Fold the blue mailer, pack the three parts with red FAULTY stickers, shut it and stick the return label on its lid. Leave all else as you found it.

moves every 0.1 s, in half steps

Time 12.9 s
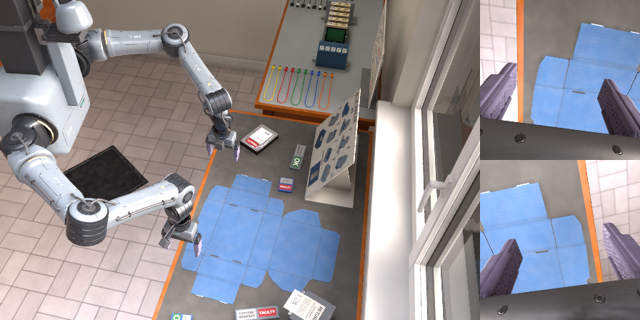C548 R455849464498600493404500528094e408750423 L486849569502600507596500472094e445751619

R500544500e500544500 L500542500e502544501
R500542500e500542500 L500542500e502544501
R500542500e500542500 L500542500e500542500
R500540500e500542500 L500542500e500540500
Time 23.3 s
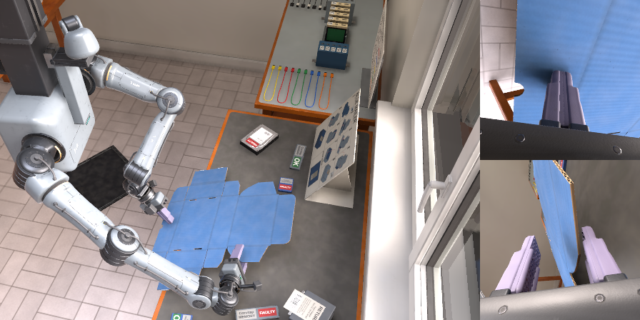C548 R505864473525524594527591469050e414807443 L436895525558578476579439491000e440794586

hold
hold
R501500498500500500460
R501500498500500500460
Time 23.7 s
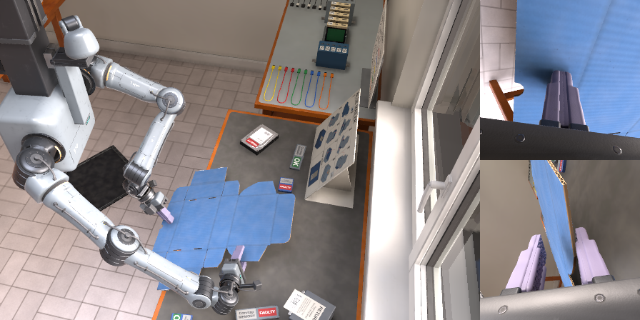C548 R505865473525525594527591469029e414807443 L436895525558578476579439491000e440794586

R500500500500500500464
hold
R500498500
hold
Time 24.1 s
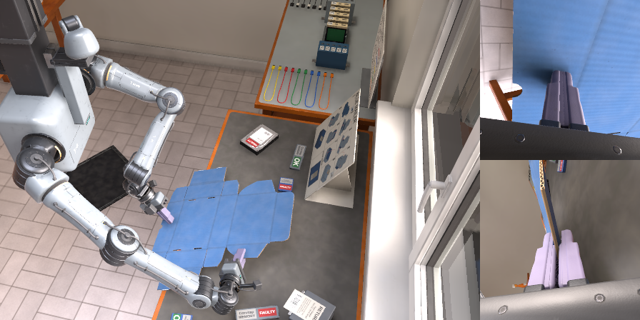C548 R504864473525524594527591469007e414807443 L436895525558578476579439491000e440794586

hold
hold
L501458514499502502500
L508420531499502504500
L532432554497502513500e531422590
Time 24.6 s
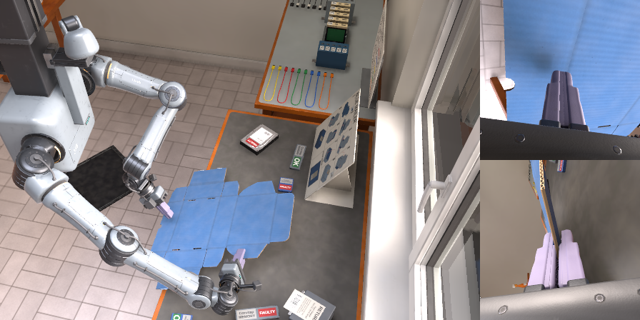C548 R504864472525524594527591469007e414807443 L436886528556579475580440491000e442789591

L552462571493504520500e526402626
L564476582492506525500e511410652
L569480583489508528500e491428661
L568482580488508529500e471464665
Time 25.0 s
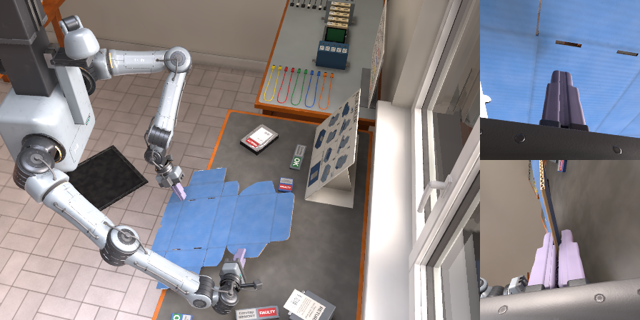C548 R505864473525525594527591469007e414807442 L449880545541586469589455490000e445771621

L567482581488508529500e447506668
L569484586488508529500e440524649
L570486587489508528500e450508602
L567490576492506525500
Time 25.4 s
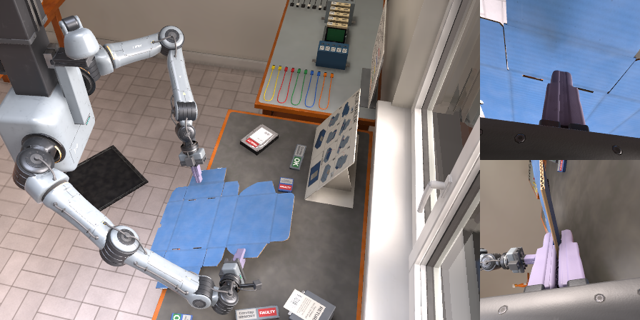C548 R504864473525524594527591469007e414807442 L464877563519590460596474488000e434772652

L558498561493506520500
L544520535494504513500
R501502498500500497500 L528540513
R498502499501500490500 L517540499500500503500
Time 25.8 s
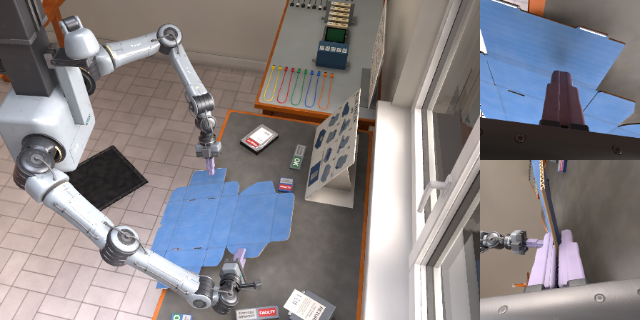C548 R505864473525524594528591469007e414808443 L474880572508589456598484486000e433774653

R498502499501500480500 L513532498
R497502500500498476500 L513522498
R496502502500498476500 L514518499
R493504502501498474500 L521516500
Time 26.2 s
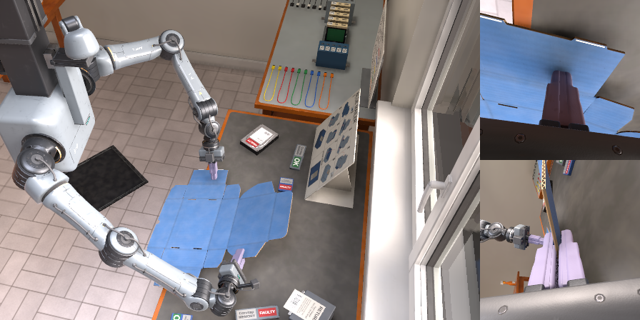C548 R504865473527520594542586470007e413810443 L476886572507589456598485486000e435778650

R492504501501498474500 L523516498
R490506502501496474500 L520516499
R486502504501496472500 L517518499
R475486505497498463500
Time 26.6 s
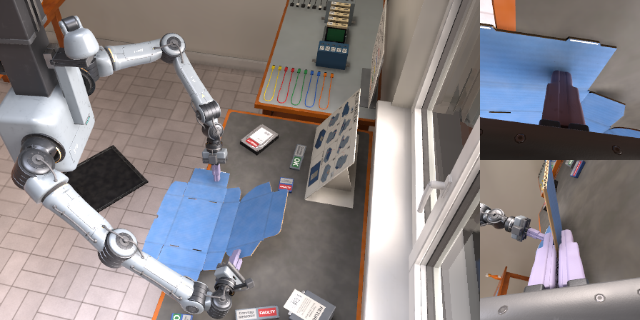C548 R501866473528514595558576471007e411813443 L479888571507589456598486486000e436779648

R458468509492498454500 L507514498
R446458511490498444500
R436458513490498441500
R429466515490498441500
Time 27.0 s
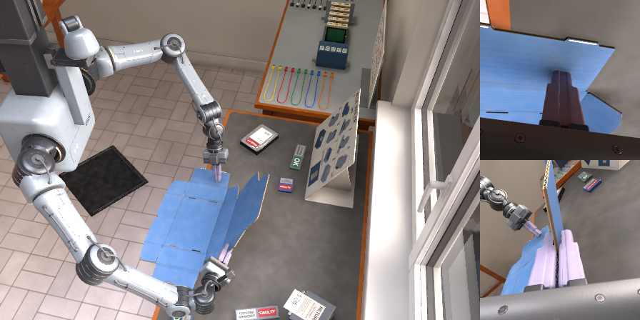C548 R491858475533508594583545466007e400805425 L480888571507590456598485486000e436779648

R426474515490498441500e471462460
R425484517488496440500
R425494517488496440500
R425506517488494440500
